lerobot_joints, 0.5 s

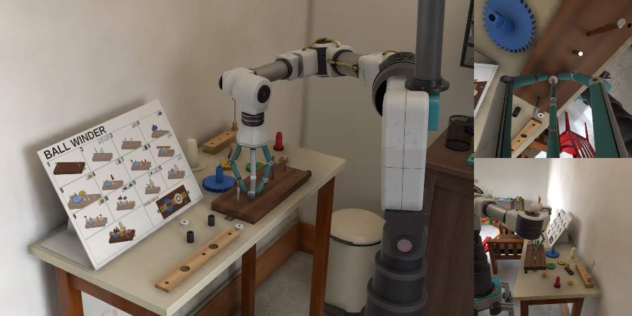R joints 80 58 -82 120 -99 90 74, 412 -187 38, 0 0 -100, -97 22 0, 25, tips 0 -19 199, 17 10 200, -16 9 200. Torso joints 300. Base. Camera 63 1324 869, 23 -88 -43, -97 -25 1
{"j1.pos": 80.3, "j2.pos": 57.7, "j3.pos": -82.4, "j4.pos": 119.7, "j5.pos": -99.0, "j6.pos": 90.2, "j7.pos": 74.3, "grip.pos": 14, "thumb_x.pos": 0.0, "thumb_y.pos": -19.1, "thumb_z.pos": 198.8, "index_x.pos": 16.7, "index_y.pos": 9.9, "index_z.pos": 199.6, "middle_x.pos": -15.5, "middle_y.pos": 9.4, "middle_z.pos": 199.5, "t1.pos": 300.5, "forward.pos": 0.0, "left.pos": 0.0, "turn_left.pos": 0.0}

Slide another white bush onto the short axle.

{"j1.pos": 81.5, "j2.pos": 57.4, "j3.pos": -81.6, "j4.pos": 120.1, "j5.pos": -97.6, "j6.pos": 91.5, "j7.pos": 74.4, "grip.pos": 18, "thumb_x.pos": 0.0, "thumb_y.pos": -22.1, "thumb_z.pos": 199.6, "index_x.pos": 18.5, "index_y.pos": 10.7, "index_z.pos": 199.6, "middle_x.pos": -18.8, "middle_y.pos": 11.1, "middle_z.pos": 199.5, "t1.pos": 300.5, "forward.pos": -0.1, "left.pos": 0.0, "turn_left.pos": 0.0}
